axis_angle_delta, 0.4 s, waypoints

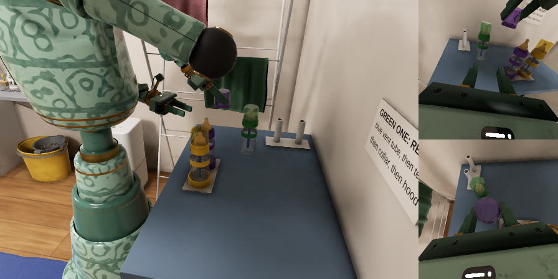R 403 -94 217, 67 -12 -73, -17 -99 0, 49. L 306 48 122, 75 -64 -17, -65 -76 0, 40. Base. Camera 166 -850 502, 22 85 -48, 97 -24 2

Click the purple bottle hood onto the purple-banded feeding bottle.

right position: -6.2 -4.8 -0.6; rotation: 0.00 0.11 -0.99 2.1; gripper: 4.6
left position: 0.0 0.0 0.0
base: 0.0 0.0 0.0
